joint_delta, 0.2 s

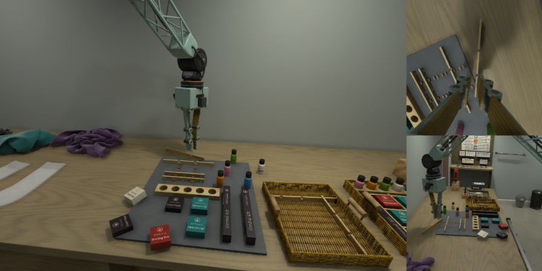R joints 30 49 83 -4 53 -88, 780 -450 71, -9 -1 -100, 87 -50 -8, 16. Torso joints 59. Base. Camera 7 -571 442, 92 9 -39, 10 -99 2

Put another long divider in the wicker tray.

R478506493504503484500
